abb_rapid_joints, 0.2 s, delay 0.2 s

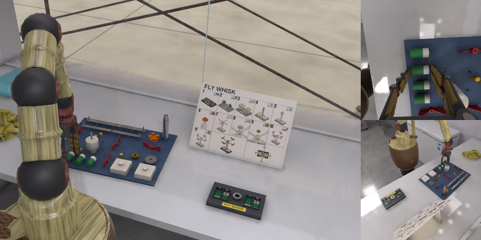R joints -32 25 36 92 0 26 115, 489 284 35, 0 0 -100, 99 12 0, 63. Torso joints 261. Base. Camera -560 -587 1094, 78 29 -55, 37 -93 4
MoveAbsJ [-31.7,25.3,35.8,92.2,0.1,26.4,115.0], vmax, fine, tool0;
g_MoveTo 62.8;
Set_torso [260.8];
Set_base [0.0,0.0,0.0];

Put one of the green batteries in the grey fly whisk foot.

MoveAbsJ [-31.7,25.3,35.7,92.2,0.1,26.5,115.0], vmax, fine, tool0;
g_MoveTo 39.8;
Set_base [0.0,-0.1,0.0];
